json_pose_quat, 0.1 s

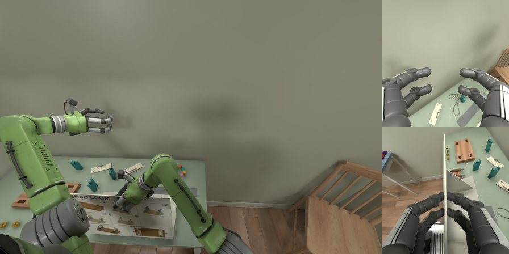R 335 275 281, -14 71 -69, 98 -1 -21, 0, tips 19 -6 146, 18 7 146, -18 7 146, -18 -7 146. L 598 378 470, 74 -54 -41, -59 -81 0, 49, tips 19 32 132, 18 -33 132, -18 -33 132, -18 32 132. Base. Camera 118 5 848, 76 2 -65, 3 -100 0
{"right": {"position": [0.335, 0.275, 0.281], "rotation": [0.338, -0.682, -0.617, -0.201], "gripper": 0.000, "thumb": [0.019, -0.006, 0.146], "index": [0.018, 0.007, 0.146], "middle": [-0.018, 0.007, 0.146], "ring": [-0.018, -0.007, 0.146]}, "left": {"position": [0.598, 0.378, 0.470], "rotation": [0.170, 0.798, -0.258, 0.517], "gripper": 0.049, "thumb": [0.019, 0.032, 0.132], "index": [0.018, -0.033, 0.132], "middle": [-0.018, -0.033, 0.132], "ring": [-0.018, 0.032, 0.132]}, "base": [0.000, 0.000, 0.000]}

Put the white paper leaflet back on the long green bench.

{"right": {"position": [0.335, 0.275, 0.267], "rotation": [0.337, -0.683, -0.616, -0.202], "gripper": 0.001, "thumb": [0.019, 0.004, 0.141], "index": [0.018, -0.006, 0.140], "middle": [-0.018, -0.006, 0.140], "ring": [-0.018, 0.005, 0.141]}, "left": {"position": [0.598, 0.379, 0.470], "ring": [-0.018, 0.033, 0.132]}}
